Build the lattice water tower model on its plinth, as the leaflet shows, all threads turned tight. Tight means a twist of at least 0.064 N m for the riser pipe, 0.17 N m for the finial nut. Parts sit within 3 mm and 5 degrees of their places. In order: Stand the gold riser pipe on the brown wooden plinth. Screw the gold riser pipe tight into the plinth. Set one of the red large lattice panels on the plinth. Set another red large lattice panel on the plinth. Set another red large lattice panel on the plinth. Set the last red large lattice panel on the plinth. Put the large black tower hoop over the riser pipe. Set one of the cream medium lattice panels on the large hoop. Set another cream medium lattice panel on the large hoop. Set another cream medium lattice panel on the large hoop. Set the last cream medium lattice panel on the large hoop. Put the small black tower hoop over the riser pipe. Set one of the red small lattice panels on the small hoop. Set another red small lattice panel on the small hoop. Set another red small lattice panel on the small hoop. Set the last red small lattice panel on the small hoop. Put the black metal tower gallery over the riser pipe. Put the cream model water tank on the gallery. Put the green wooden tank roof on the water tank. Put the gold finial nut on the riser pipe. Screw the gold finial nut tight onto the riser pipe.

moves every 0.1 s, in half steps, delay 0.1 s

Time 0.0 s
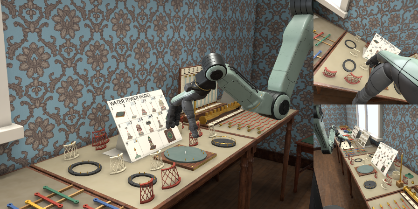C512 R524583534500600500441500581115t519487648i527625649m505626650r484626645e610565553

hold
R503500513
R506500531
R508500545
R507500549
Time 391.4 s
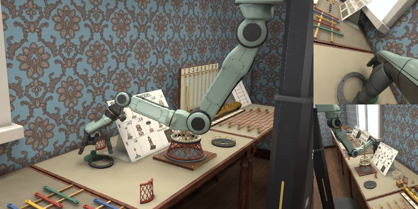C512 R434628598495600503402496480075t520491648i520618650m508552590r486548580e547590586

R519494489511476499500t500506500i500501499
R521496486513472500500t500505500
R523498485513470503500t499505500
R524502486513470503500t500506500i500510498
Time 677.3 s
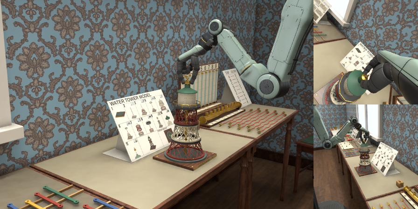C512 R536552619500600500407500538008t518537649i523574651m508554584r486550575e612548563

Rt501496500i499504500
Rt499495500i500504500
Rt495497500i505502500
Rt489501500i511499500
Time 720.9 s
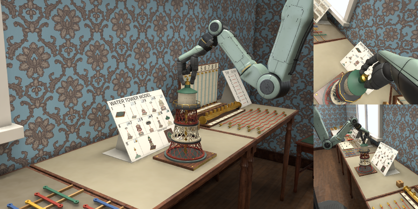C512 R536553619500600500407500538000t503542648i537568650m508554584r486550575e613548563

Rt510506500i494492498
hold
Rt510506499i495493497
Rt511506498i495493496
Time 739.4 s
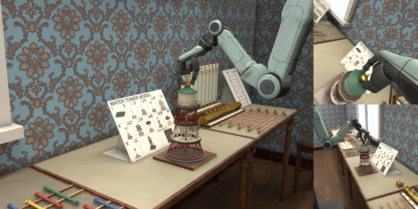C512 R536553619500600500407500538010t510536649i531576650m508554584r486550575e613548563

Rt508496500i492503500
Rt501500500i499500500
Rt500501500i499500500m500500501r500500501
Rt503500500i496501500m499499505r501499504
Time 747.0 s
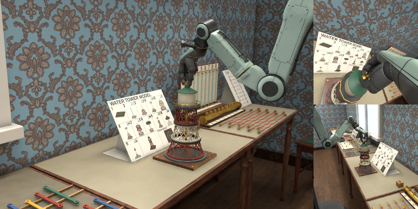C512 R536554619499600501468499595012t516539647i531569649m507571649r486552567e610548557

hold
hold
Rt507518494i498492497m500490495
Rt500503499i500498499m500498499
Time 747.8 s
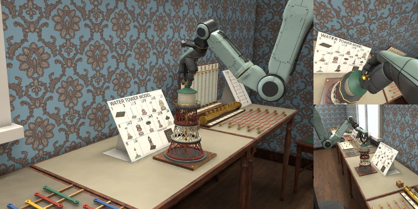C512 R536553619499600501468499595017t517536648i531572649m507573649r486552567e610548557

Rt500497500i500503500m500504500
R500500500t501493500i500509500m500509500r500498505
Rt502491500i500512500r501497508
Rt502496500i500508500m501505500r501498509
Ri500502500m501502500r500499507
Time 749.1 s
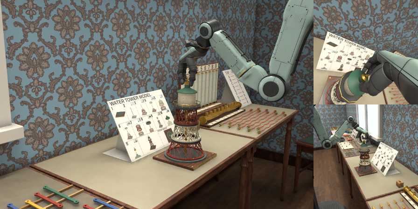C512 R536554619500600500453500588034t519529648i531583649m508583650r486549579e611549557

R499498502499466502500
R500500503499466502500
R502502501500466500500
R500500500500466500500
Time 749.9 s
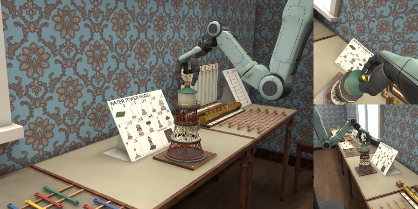C512 R536554619500600500415500553034t519529648i531583649m508583650r486549579e613549560

R502500501500482500500
R502500501500490500500
R500500500500496500500
hold
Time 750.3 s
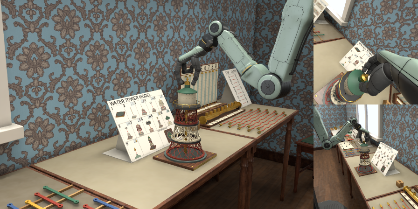C512 R536553620500600500408500540034t519529648i531583649m508583650r486549579e613548562

hold
hold
Rt500503500i500497500m500496500
hold
Rt500503500i500496500m500496500
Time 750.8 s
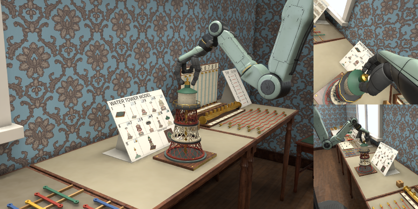C512 R536553619500600500408500540031t519531648i531581650m508581650r486549579e613548562

Rt500503500i500496500m500495500
hold
Rt500503500i500496500m500495500
Rt500503500i500496500m500495500
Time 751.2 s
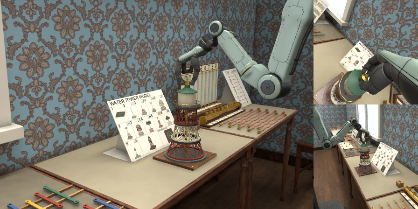C512 R536553619500600500408500540023t520534648i531577650m508575650r486549579e613548562

Rm500495500
Rt500500501i500496500m500495500
Rt500502500i500499500m500499500
Rt501515496i499494498m499494497r500500498
Rt503528490i498488496m499489494r500500496
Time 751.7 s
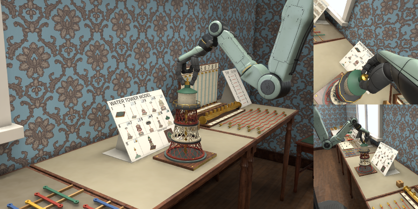C512 R536553620500600500408500540018t519535649i531573650m508570650r486549579e613548562

Rt504532487i497485494m499486492
Rr500500496
Rt504531488i497484494m499485493r500500497
Rr500500497
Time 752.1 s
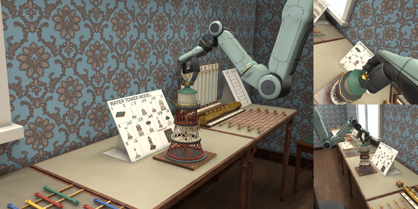C512 R536554619500600500408500540013t519539648i531572649m508569649r487549575e613548562

Rr500501497
hold
R500498500500512500500r500501497
R498498499500528500500
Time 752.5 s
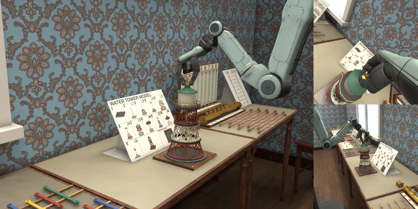C512 R536554619500600500408500540013t519538648i531572649m507569649r486550571e613548562

R498498499500536500500r500501497
R500498500500536500500
R500498500500536500500
R500498500501536498500
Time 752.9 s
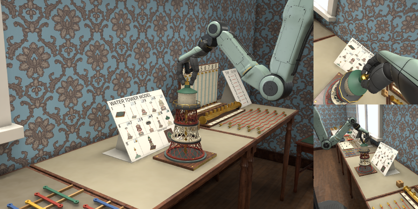C512 R536554619499600499420500560013t516539648i531571649m507570649r486551568e614549559

R498498499501536498500t509531488r500501499
R497498497500536500500
R497498497500536500500t511531488i497484494m500489495r500501500
R497498497500536500500
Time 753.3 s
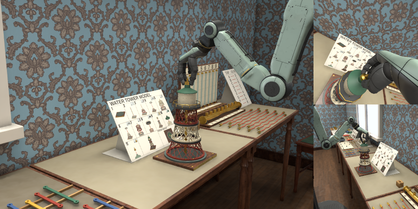C512 R537554620499600500440500580010t514539647i531571649m507566648r486552567e613549557

R497498497500536500500
R497498497498536499500t515531488
R497498497498526499500
hold
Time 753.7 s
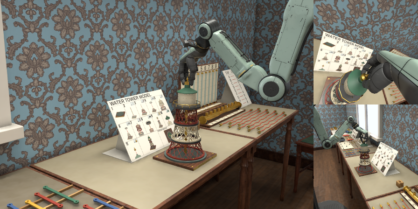C512 R537554619499600500464500593009t511541647i531571649m507567649r486552567e610549557

Rt518530488i496484494m500488494
Rt519531488
Rt516527490i497486494m500489494
Rt507511497i498494498m500495498
Rt499500500i500501500m499500500
Rt500499500m500501500
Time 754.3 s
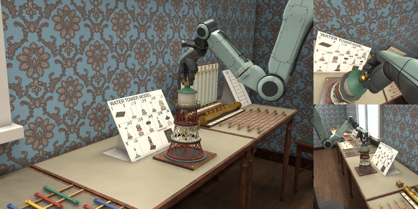C512 R537554619499600500468500595010t511540647i532571649m507567649r486552567e610548557

Ri500501500
Rt502500500i500501500m500501500
Rt502498500i500502500m500502500
Rt504494500i500506500m500507500r500499502
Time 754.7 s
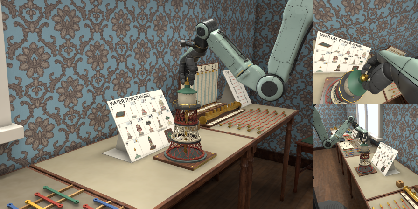C512 R536553619499600500468500595015t510538647i532573650m507570650r486552567e609548557

Rt507490501i499510500m501514500r500498506
Rt507490501i499510500m501515500r500499506
Rt505495501m501508500r500499507
Ri500502500r500499506
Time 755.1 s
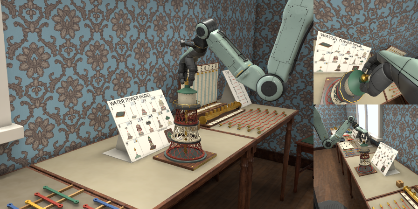C512 R536553619500600500468500595037t517528648i531584650m507585650r486550573e609548557

Rr500498505
Rt501500500
hold
Rr500500501
hold
Rt500498500i500502500m500502500
R498490499t500495500i500505500m500505500
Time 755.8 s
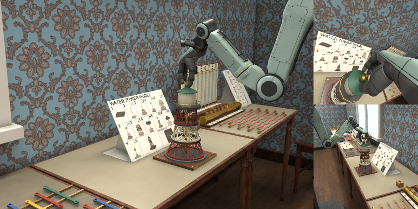C512 R536553619500600500468500595038t519527648i531585650m508585650r486548580e609548557

R497478500t500492500i500509500m500508500
R497468500t500490500i500510500m500510500
R497462500502498501500t500489500i500511500m500511500
R502464501t501488500i500511500m500511500
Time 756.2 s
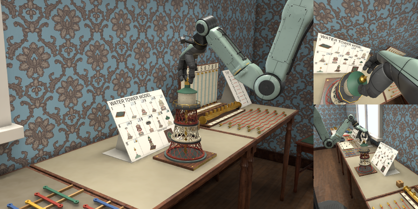C512 R536549619499600500468500595055t519520648i531593650m508593650r486548580e606547559

R508470506t501490500i500509500m500509500
R519476521
R531480535
R543480552
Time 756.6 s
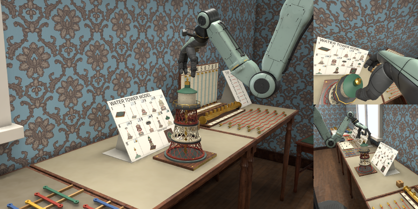C512 R538542621499600501467499594079t520507648i531605650m508605650r486548580e604546561

R550478569
R549482570
R543486565
R534488550
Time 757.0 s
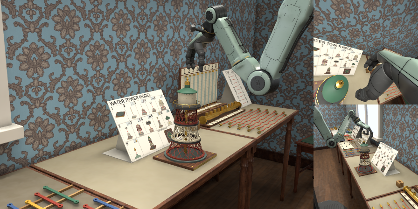C512 R548538634499600500467500594080t520506648i531606650m508606650r486548580e604545568

R526490531
R514494514
R505498504
hold
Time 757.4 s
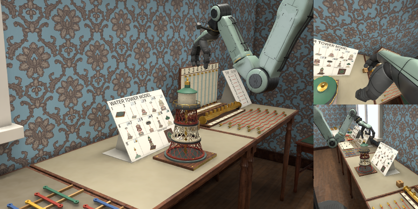C512 R554536642499600500467500594080t520506648i531606650m508606650r486548580e605544573

hold
R500500500
hold
hold
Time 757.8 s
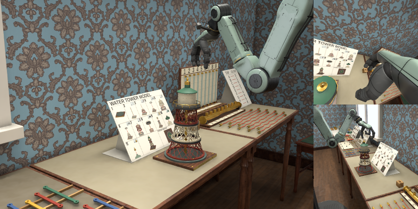C512 R554536642499600500467499594080t520506648i531606650m508606650r486548580e605544573

hold
hold
hold
hold
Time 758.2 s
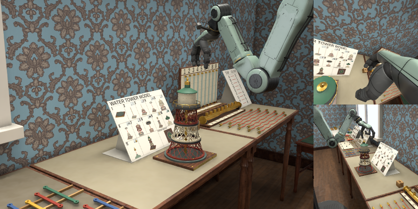C512 R554536642499600500467499594080t520506648i531606650m508606650r486548580e605544573

hold
hold
hold
hold
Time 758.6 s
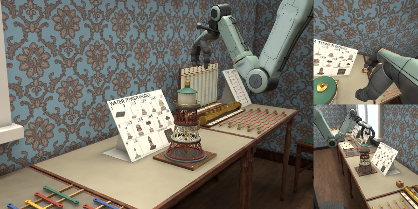C512 R554536642499600500467499594080t520506648i531606650m508606650r486548580e605544573

done
